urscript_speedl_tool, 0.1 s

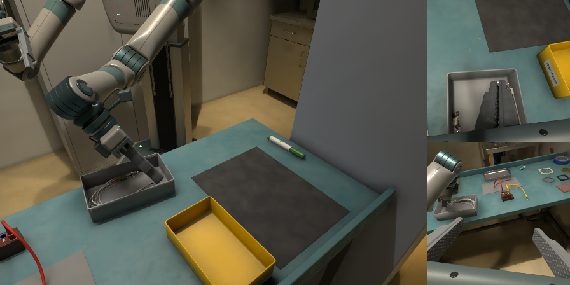R -549 280 679, 41 51 -76, -91 23 -33, 128. L -135 464 499, 58 81 -2, 44 -33 -83, 3. Camera 505, 1 58 81, 100 -2 0

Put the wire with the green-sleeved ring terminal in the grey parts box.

speedl(in_tool([0.000, 0.000, 0.000, 0.00, 0.00, 0.00]), a=5) # right
rq_move(0) # right
speedl(in_tool([0.000, -0.003, 0.006, -0.03, 0.01, -0.03]), a=5) # left
rq_move(255) # left
